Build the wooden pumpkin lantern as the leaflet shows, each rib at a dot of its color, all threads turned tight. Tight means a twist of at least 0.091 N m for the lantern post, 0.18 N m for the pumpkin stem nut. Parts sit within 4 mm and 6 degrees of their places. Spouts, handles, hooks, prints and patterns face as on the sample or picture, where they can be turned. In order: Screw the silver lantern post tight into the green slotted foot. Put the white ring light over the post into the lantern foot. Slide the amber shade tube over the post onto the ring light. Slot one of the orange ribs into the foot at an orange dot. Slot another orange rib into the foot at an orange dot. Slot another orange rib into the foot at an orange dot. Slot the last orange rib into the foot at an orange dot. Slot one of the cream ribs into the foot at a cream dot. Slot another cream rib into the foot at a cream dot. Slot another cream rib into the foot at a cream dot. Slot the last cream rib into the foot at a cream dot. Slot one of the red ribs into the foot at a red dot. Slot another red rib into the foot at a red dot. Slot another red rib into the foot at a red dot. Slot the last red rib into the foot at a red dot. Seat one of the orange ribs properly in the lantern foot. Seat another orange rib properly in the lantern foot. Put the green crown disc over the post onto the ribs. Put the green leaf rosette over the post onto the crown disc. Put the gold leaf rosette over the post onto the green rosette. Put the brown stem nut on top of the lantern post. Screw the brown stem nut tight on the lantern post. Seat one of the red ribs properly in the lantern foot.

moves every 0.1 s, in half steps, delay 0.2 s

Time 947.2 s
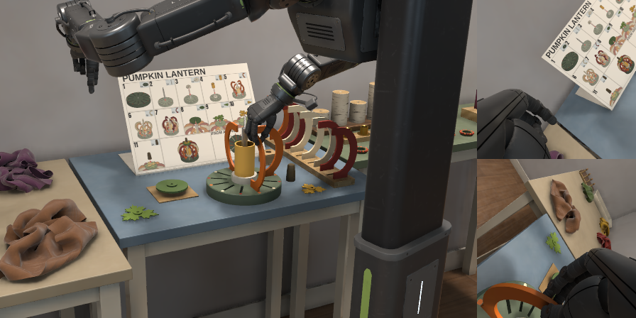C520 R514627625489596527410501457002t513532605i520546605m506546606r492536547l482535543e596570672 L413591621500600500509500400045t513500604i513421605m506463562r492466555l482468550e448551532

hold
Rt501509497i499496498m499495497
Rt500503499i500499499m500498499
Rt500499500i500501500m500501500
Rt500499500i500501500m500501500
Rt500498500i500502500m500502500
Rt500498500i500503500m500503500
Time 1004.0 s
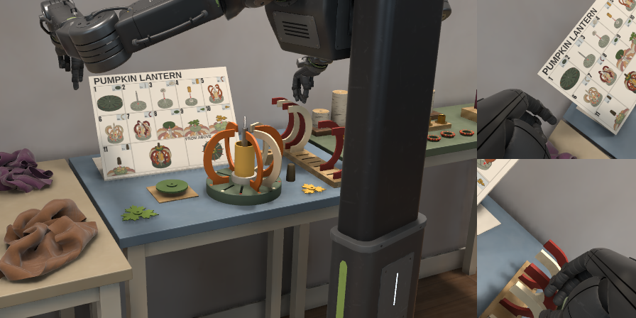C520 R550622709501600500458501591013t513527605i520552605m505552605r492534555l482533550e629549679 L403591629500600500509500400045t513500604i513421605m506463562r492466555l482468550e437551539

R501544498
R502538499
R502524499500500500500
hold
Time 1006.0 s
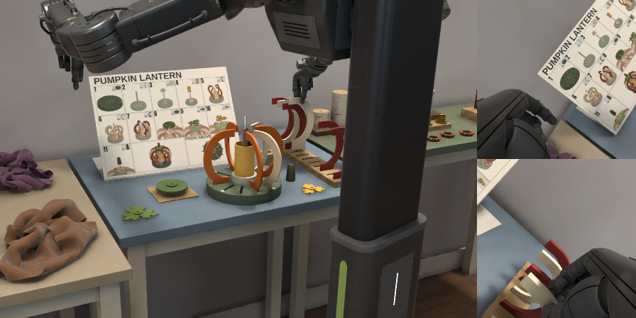C520 R549623709500600500458500591001t513533605i519547606m505546606r492533552l483533547e629549679 L403591629500600500509500400045t513500604i513421605m506463562r492466555l482468550e437551539

R501494498
R499474496500498500500r500500498l500500498
R492450493500492500500
R477428485500480500500
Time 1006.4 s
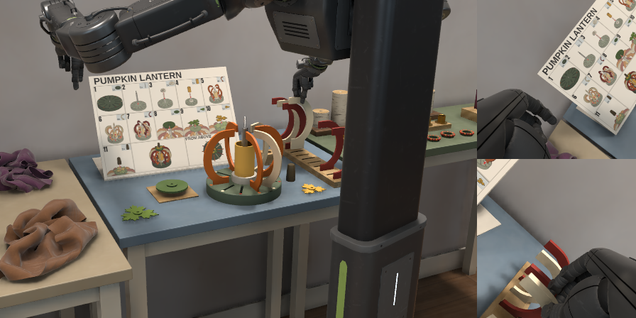C520 R549623709500600500458500591001t513533605i520547605m505546606r492533550l482533545e629548679 L403591629500600500509500400045t513500604i513421605m506463562r492466555l482468550e437551539

R461414478499468502500
R448404470499458502500
R441400466499454502500
R438398463499450502500
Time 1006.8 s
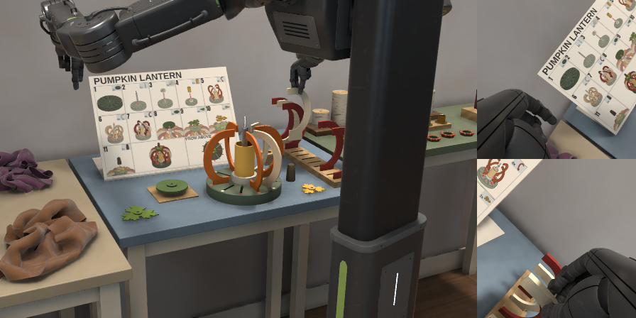C520 R546614708500600500450500587001t513533605i520547605m505546606r492533549l482533544e630545680 L403591629500600500509500400045t513500604i513421605m506463562r492466555l482468550e437551539

R436398463499448502500
R434406462498448501500
R434414462498448501500
R434428462498448501500t500513496m500492496r500501499l500501499e459494526
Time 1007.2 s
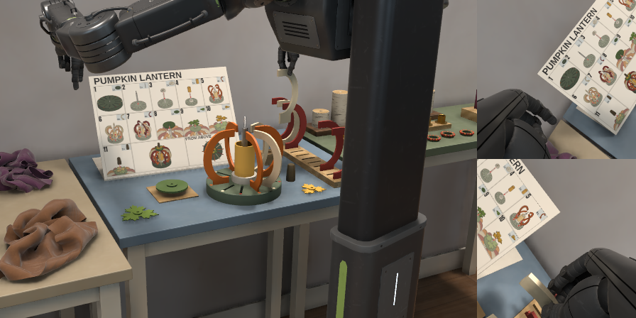C520 R537598703500600500430500571001t513533605i520547605m505546606r492533549l482533544e628541682 L403591629500600500509500400045t513500604i513421605m506463562r492466555l482468550e437551539

R436440463499448502500
R436452463499448504500
R436460463497448503500
R434466462498448501500i499494498r500501500l500501499
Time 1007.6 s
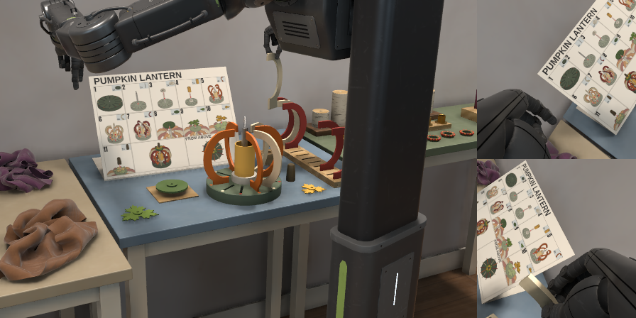C520 R526586697500600498413500549002t512533605i520547605m506546606r492534548l482534543e622540686 L402591629500600500509500400045t513500604i513421605m506463562r492466555l482468550e437551539

R434470462498448501500
R434476462498448501500
R436486463498448501500r499501499
R436496463499448502500
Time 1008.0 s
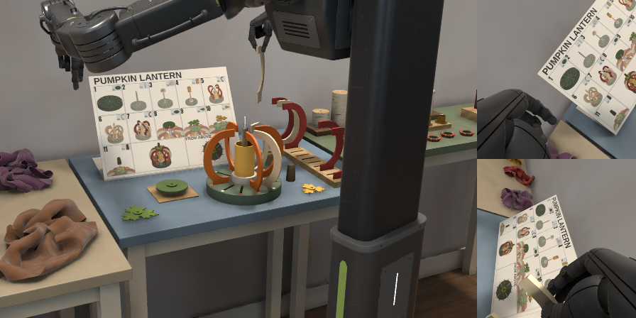C520 R516581691500600497403500523002t512533605i520547605m506546606r492535548l482535543e614542689 L403591629500600500509500400045t513500604i513421605m506463562r492466555l482468550e437551539

R436504463499448502500
R434512462499448502500
R434518462498448501500
R434524462498450501500
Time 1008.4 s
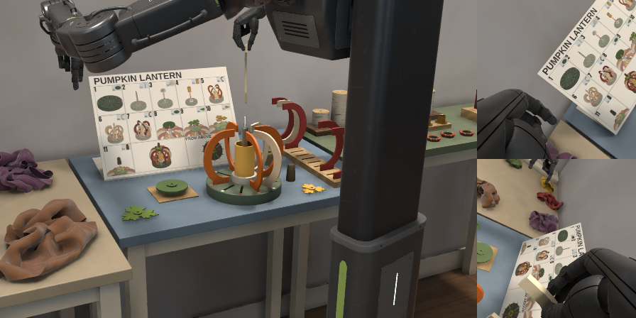C520 R505579686500600496400500495002t512533605i520547605m506546606r491535547l482535542e602544692 L402591629500600500509500400045t513500604i513421605m506463562r492466555l482468550e437551539

R436530463498450501500
R436540461498450499500
R436552463500448500500
R436566461500448500500
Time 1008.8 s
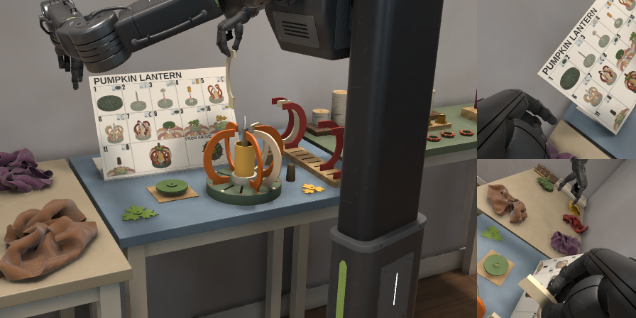C520 R495583680501600495405500468002t512533605i520547605m506546606r491535547l482535542e589548692 L402591629500600500509500400045t513500604i513421605m506463562r492466555l482468550e437551539

R436576463499448502500
R436586463499448502500
R436590463500450500500
R441588460500450500500t501513495i499495498m499491495r500501500
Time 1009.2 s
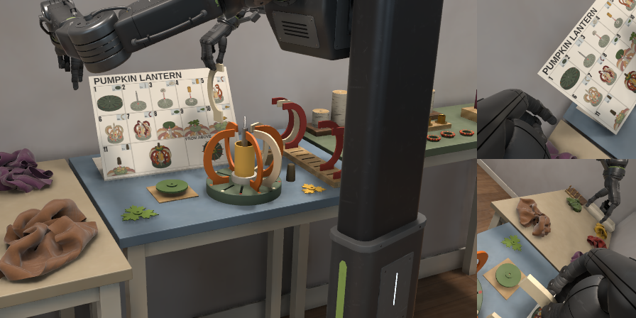C520 R484592674503600495418500443002t512533605i520547605m506546606r491535547l482535542e574553689 L402591629500600500509500400045t513500604i513421605m506463562r492466555l482468550e437551539

R455586456500454500500
R493574444500464500500e456524466
R536564433499476502500e510530486
R573550427
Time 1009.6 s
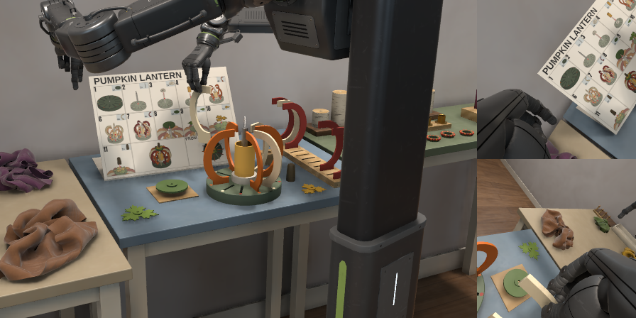C520 R474607668505600495437499423001t512532605i520547605m506546605r491536547l482535542e558558681 L402591629500600500509500400045t513500604i513421605m506463562r492466555l482468550e437551539

R590540428499494502500
R577536443
R555536460
R529528477
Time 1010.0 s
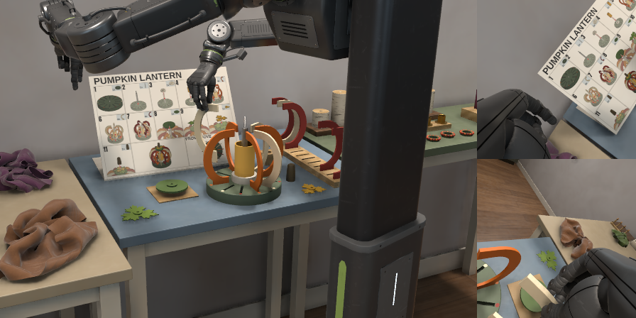C520 R481616658505600496445499416001t513532605i520547605m506546605r491536547l482535542e563563680 L402591629500600500509500400045t513500604i513421605m506463562r492466555l482468550e437551539

R514516489
hold
hold
hold
